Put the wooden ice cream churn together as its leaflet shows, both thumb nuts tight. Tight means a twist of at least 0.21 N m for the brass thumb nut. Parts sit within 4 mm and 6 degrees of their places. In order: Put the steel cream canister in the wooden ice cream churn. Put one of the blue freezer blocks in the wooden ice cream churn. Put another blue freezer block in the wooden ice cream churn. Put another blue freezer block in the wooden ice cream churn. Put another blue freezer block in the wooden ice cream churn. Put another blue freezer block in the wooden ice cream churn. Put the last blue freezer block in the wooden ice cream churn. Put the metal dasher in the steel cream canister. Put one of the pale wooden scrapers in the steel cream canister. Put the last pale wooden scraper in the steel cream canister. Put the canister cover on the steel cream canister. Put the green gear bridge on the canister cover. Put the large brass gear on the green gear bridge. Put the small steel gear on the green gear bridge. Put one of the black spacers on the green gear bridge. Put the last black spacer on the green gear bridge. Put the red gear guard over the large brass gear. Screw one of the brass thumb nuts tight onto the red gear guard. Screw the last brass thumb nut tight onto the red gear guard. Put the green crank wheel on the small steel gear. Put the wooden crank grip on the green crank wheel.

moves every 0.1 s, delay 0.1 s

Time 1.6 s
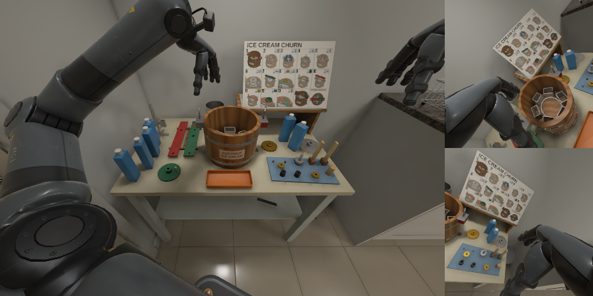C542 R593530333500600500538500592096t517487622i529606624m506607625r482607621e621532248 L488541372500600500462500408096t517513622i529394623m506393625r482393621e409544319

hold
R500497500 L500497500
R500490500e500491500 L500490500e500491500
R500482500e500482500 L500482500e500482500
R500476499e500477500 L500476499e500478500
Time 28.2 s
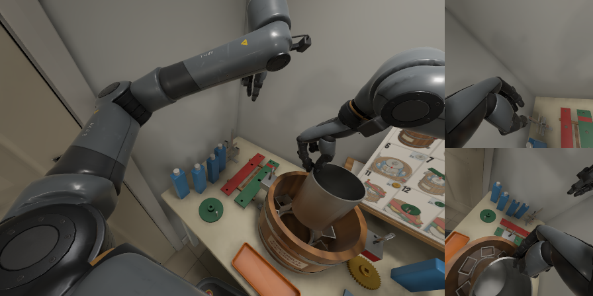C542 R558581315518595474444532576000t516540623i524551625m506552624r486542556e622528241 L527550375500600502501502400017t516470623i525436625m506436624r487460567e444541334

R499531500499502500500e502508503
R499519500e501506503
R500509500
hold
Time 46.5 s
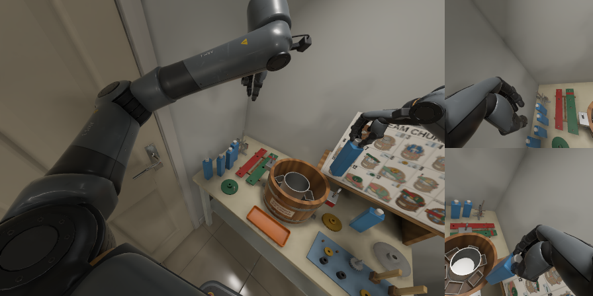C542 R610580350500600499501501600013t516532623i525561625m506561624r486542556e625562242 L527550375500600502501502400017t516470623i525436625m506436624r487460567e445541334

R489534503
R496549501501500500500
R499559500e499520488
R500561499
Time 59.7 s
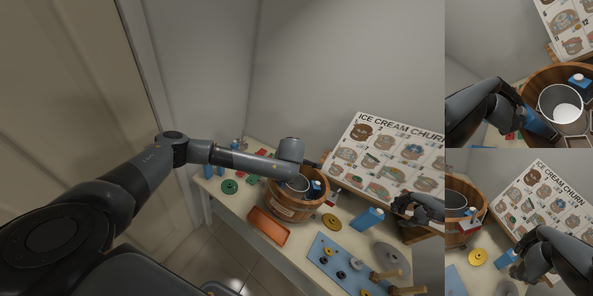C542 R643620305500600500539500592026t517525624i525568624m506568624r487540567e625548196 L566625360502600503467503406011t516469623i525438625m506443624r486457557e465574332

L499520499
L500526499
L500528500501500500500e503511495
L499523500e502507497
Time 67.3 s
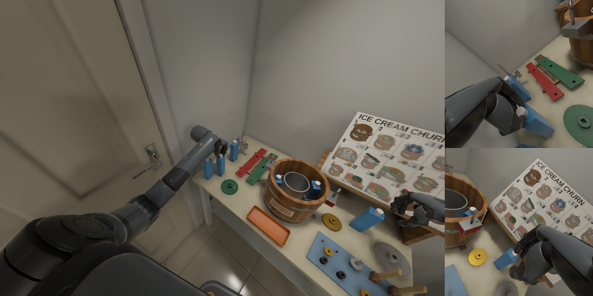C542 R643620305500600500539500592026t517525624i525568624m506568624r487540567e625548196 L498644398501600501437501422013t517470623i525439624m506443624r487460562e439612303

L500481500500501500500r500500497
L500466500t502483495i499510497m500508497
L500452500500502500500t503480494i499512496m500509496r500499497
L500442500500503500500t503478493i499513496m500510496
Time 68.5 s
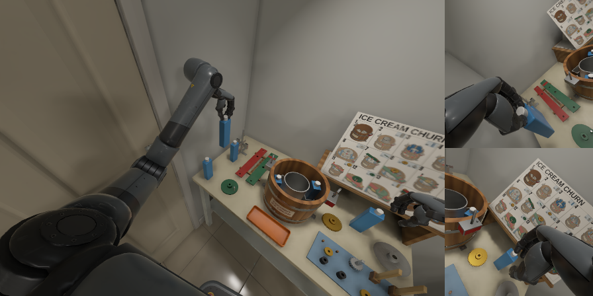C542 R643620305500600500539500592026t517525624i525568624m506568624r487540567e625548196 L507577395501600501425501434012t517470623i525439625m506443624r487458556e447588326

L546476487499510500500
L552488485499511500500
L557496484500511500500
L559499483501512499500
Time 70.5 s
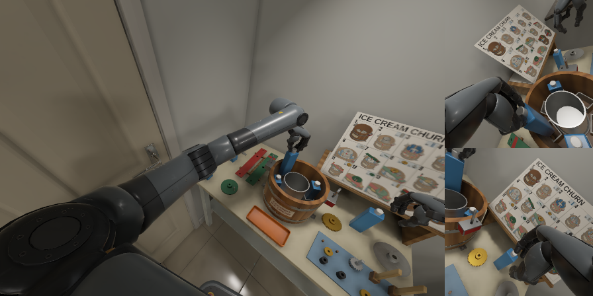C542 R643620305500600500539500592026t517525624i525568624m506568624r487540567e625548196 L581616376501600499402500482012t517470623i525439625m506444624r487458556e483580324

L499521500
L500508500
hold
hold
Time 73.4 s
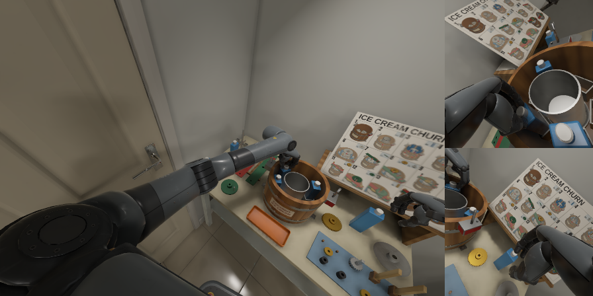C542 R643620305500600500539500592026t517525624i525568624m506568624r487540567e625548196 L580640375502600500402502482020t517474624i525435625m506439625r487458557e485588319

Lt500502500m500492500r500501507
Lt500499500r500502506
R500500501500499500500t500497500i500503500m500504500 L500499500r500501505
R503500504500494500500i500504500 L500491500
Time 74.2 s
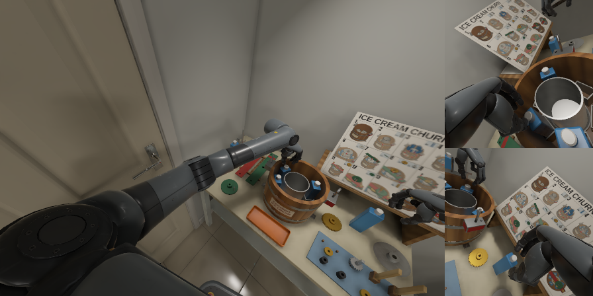C542 R648621310500600500512500599034t517522624i526572624m506572624r487540567e626554201 L580627375502600501402502479026t517475624i525432625m506431625r487460566e482586322

R515505517500468500500 L485464501500492501500
R513507516500469500500 L472473503499488501500
R510508514501472500500 L460481504499484500500
R508511511501474499500 L450489505499481500500
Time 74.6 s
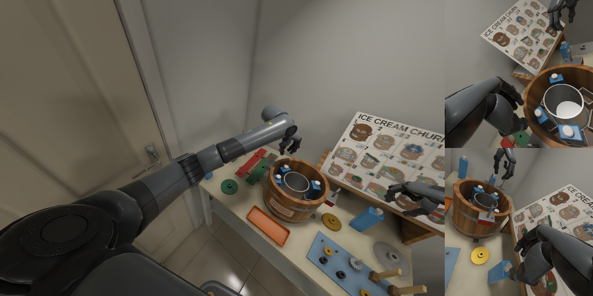C542 R653624317499600500466500594034t517522624i526572624m506572624r487540567e627568215 L568614376502600501408502462026t517475624i525432625m506431625r487460567e470589324

R508514509500475499500 L445494505499480500500e455516497
R507518507500475499500 L444498505499480500500
R505522505500477499500 L444501505499480501500
R503521503500483499500 L444502505499480501500
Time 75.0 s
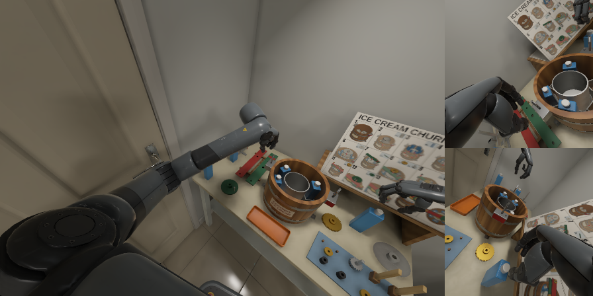C542 R656632320499600500434499575034t517522624i526572624m506572624r487540567e625574233 L544612378502600501424502435026t517475624i525432625m506431625r487460567e451596321

R502516501500490499500 L444501505500480501500
R501509499 L444502504500479501500
R500502499500499500500 L446504504499480500500
L454508504499482500500
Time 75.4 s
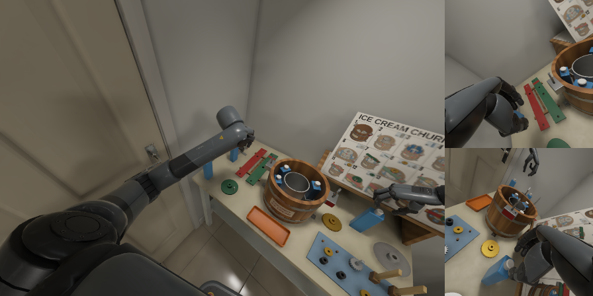C542 R657636321499600500427499568034t517522624i526572624m506572624r487540567e623576239 L520613380502600502447503415026t517475624i525432625m506431625r487460567e436601314

L464513504499484501500
L478516503500489501500
L490516501500494501500
L497510500
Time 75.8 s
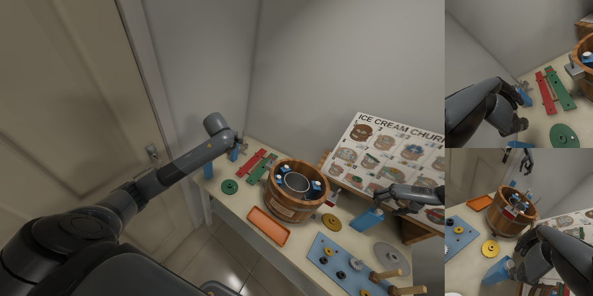C542 R657636321499600500427499568034t517522624i526572624m506572624r487540567e623575239 L509619381501600502463502407026t517475624i525432625m506431625r487460567e431604309

L499504500
hold
hold
R499509501500501499500
R499519501499502499500
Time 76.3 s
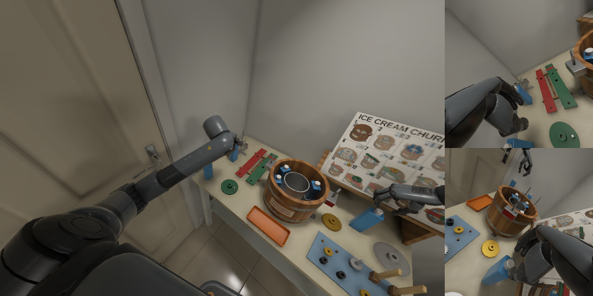C542 R657637321499600500427499568034t517522624i526572624m506572624r487540567e623576239 L509620381501600502463502407026t517475624i525432625m506431625r487460567e430605308

R499520501
R500515501t500504500i500499500m500498500
R500509500t500507500i500496500m500495500
L500500499
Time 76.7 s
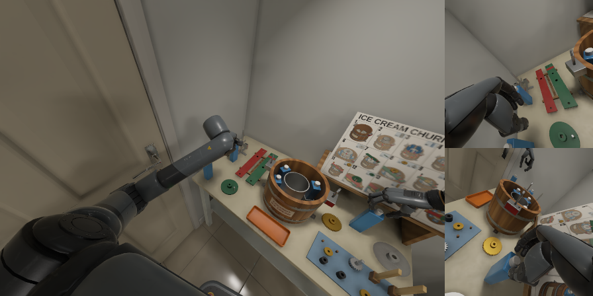C542 R656645321500600499428500570032t517523624i526571624m506571624r487540567e621578241 L509620381501600502463502407026t517475624i525432625m506431625r487460567e430605308

Rt500505500m500495500
Rt500505500i500497500m500495500
Ri500497500m500495500
Rt500505499i500497500m500495500
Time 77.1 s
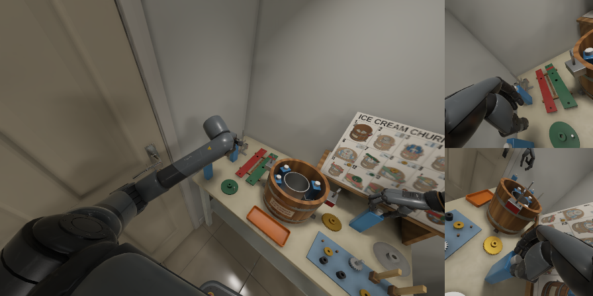C542 R656645321500600499428500570020t517530624i525567624m506565624r487540567e621579241 L509620381501600502463502407026t517475624i525432625m506431625r487460567e430605308

Rt500500499i500497500m500495500
Ri500496501m500501500
Rm500501500
Rt500499500i500495500
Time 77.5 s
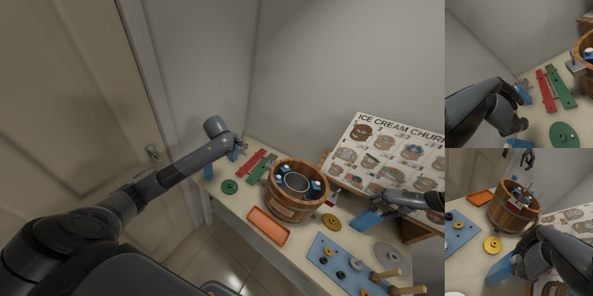C542 R656645321500600499428500570017t517529623i525564625m506562625r487540567e621579241 L509620381501600502463502407026t517475624i525432625m506431625r487460567e430605308

Rt500505499i500498499m500496499
Rt501513497i500495498m500492498r500500497
Rt502515496m500492497
Rt502514496i500494498r500500497
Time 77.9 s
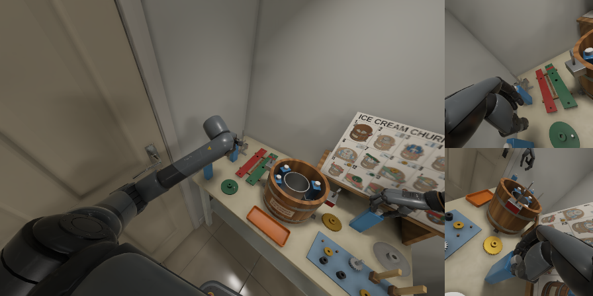C542 R656645321500600499428500570014t517531623i525563625m506561624r487540564e621579241 L509620381501600502463502407026t517475624i525432625m506431625r487460567e430605308

Rt502515495i499493497m500493497r500500497
R500498500r500500497
R500491500
R500481500r500500497
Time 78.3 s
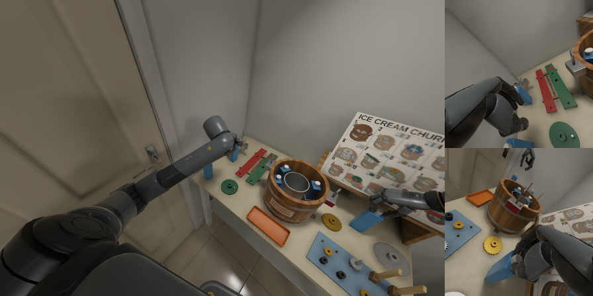C542 R656644321500600499428500570014t517532623i525563624m506561624r487540561e621578241 L509620381501600502463502407026t517475624i525432625m506431625r487460567e430605308

R500466500
R500452500t501515496i499492498r500501497
R499442500t502517494i499491497m500491496e509477488
R499437499t502520494i499489497m500490496r500501498e509474491
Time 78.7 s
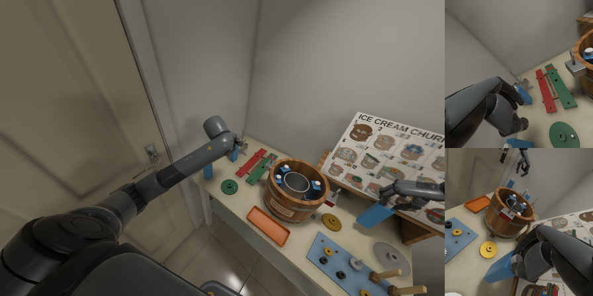C542 R656625321500600500428501570014t517532623i525563624m506561624r487541558e625571236 L509620381501600502463502407026t517475624i525432625m506431625r487460567e430605308

R500435499t502521492m500490495r500501499e506475496
R500437501i499488496m500489495r500501499e503477501
R497446503r500501499e502479504
R493458507
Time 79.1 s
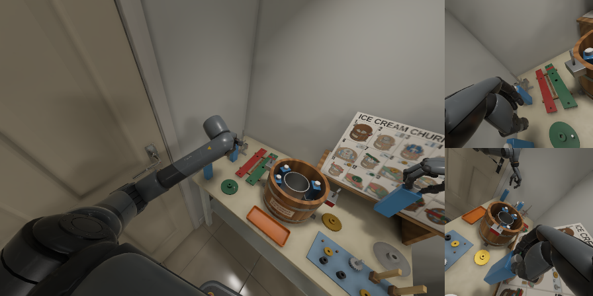C542 R656598322500600500428501570013t517532623i525563624m506560624r486542557e627561235 L509620381501600502463502407026t517475624i525432625m506431625r487460567e430605308

R484473516
R475486525500499500500
R464495534
R456498539501499500500
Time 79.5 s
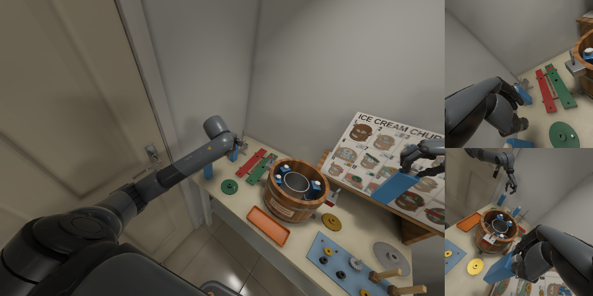C542 R645591332500600499428501569013t517532623i525562624m506560624r486543556e625560242 L509620381501600502463502407026t517475624i525432625m506431625r487460567e430605308

R449499538
R446498534500499500500
R442498525500499500500e495505511
R439499516501499500500e498505505
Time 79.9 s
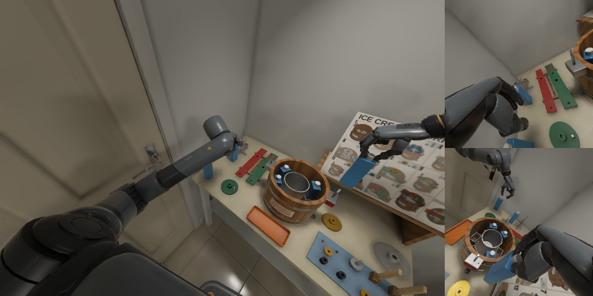C542 R622590346500600499427501568013t517532623i525562624m506560624r486543556e622562249 L509620381501600502463502407026t517475624i525432625m506431625r487460567e430605308

R438499506501498500500e500506498
R437499497e501507494
R437499489e502507492
R440499484500499501500e503504490
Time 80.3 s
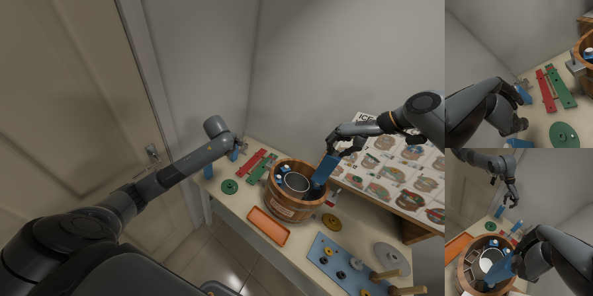C542 R594590346501600500425501567013t517532623i525562624m506560624r486543556e622565247 L509620381501600502463502407026t517475624i525432625m506431625r487460567e430605308

R448500483
R457502485500499501500
R472511489
R485522494
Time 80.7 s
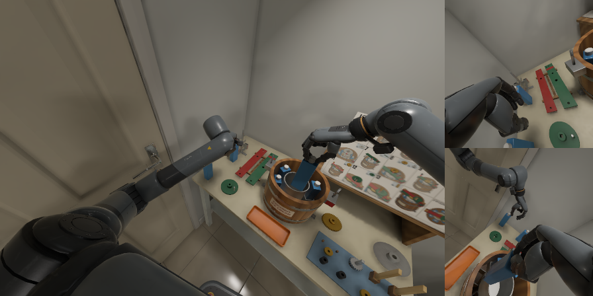C542 R575593340500600500425500566013t517532623i525562624m506560624r486543556e623567245 L509620381501600502463502407026t517475624i525432625m506431625r487460567e431605308

R494537497
R498550499
R500552500500499500500
R500546500
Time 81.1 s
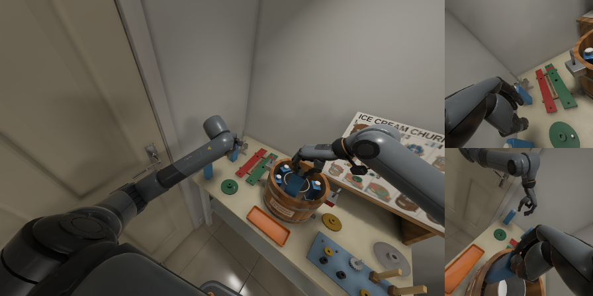C542 R573612339500600499424500565013t517532623i525562624m506560624r486543556e622576242 L509620381501600502463502407026t517475624i525432625m506431625r487460567e430605308

R499533499
R500520499
R500509500
hold
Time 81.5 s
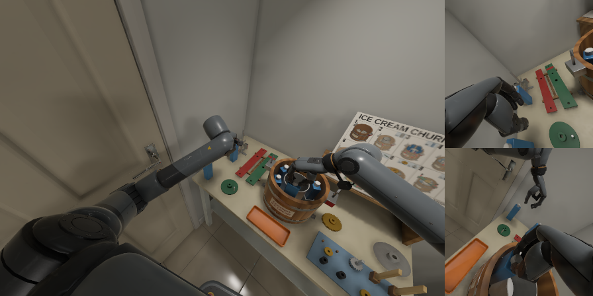C542 R573623339500600500424500565013t517532623i525562624m506560624r486543556e621580241 L509620381501600502463502407026t517475624i525432625m506431625r487460567e430605308

R500499499
hold
hold
R499501499501499500500
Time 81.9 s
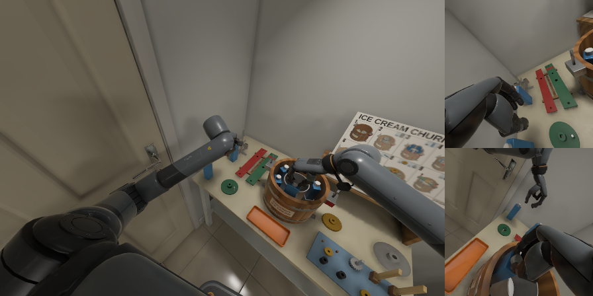C542 R573623339500600500424500565013t517532623i525562624m506560624r486543556e621580241 L509620381501600502463502407026t517475624i525432625m506431625r487460567e430605308

R499504499502499500500
R500507499502499500500
R500509499
R500514499
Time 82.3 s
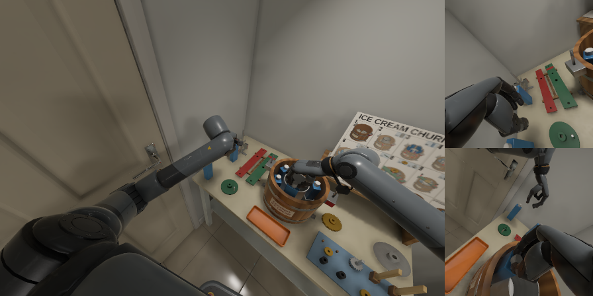C542 R573626339500600502423499564013t517532623i525562624m506560624r486543556e620581240 L509620381501600502463502407026t517475624i525432625m506431625r487460567e430605308

R500519500
R500525500
R500528499
R499523499
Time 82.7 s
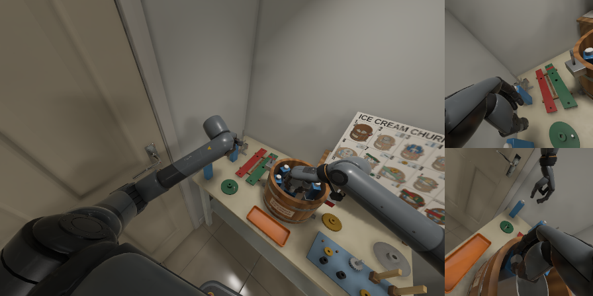C542 R573637338500600502423499564013t517532623i525562624m506560624r486543556e619586239 L509620381501600502463502407026t517475624i525432625m506431625r487460567e430605308

R500513500
R500506499
hold
hold
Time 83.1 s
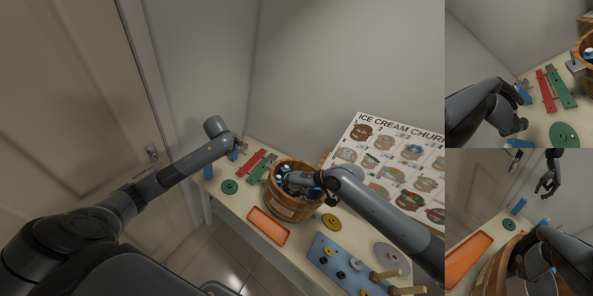C542 R573641338500600502423499564013t517532623i525562624m506560624r486543556e618587239 L509620381501600502463502407026t517475624i525432625m506431625r487460567e430605308

R500499500
R500500500t501515495i499491497m500491496
Rt500505499i500497499m500497499
Rt500499500i500501500m500501500
Rt500499500i500502500
Rt500499500i500502500m500502500
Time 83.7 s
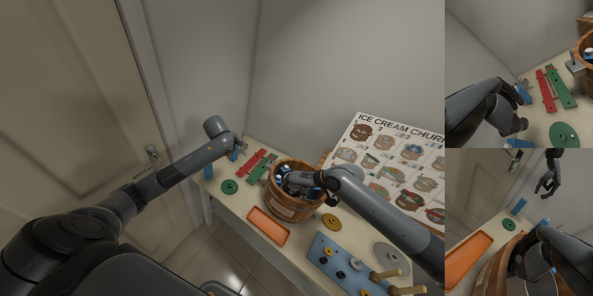C542 R573641338500600502423499564017t517530623i525564625m506562625r486543556e618587239 L509620381501600502463502407026t517475624i525432625m506431625r487460567e430605308

Rt500498500i500502500m500503500
Rt500497500i500504500m500504500
Rt500497500i500503500m500504500
Rm500504500r500499502
Rr500499505
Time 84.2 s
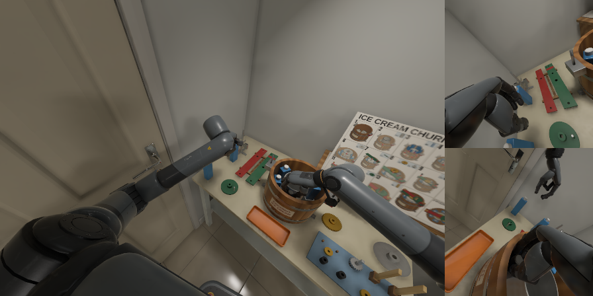C542 R573641338500600502423499564024t517527623i525568625m506566625r486543556e618587239 L509620381501600502463502407026t517475624i525432625m506431625r487460567e430605308

R500498500r500499505 L499499501t500503500i500498500m500498500
R500491500r500499505 L492499503t500504500i500496500m500496500
R501482500r500499505e505490500 L483500505500501500500m500497500
R502475498500503500500r500499505 L470502509499503500500
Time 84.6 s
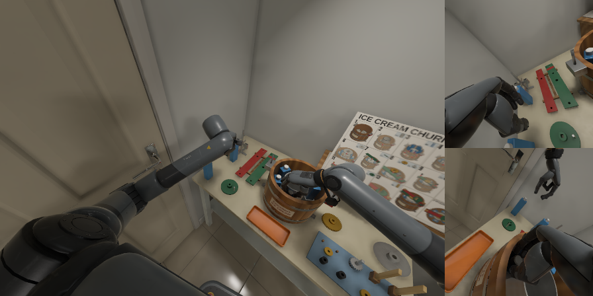C542 R573639338500600502423498564025t517526623i525568625m506568625r487541562e619585239 L506620382501600502463502407032t517477624i526429625m506429625r487460567e428604308

R506471494500507500500 L460503512499503500500
R515473486500513500500 L454508514500504500500
R524477478500518500500 L453515515500505500500
R532482471499522501500 L462523512500504500500
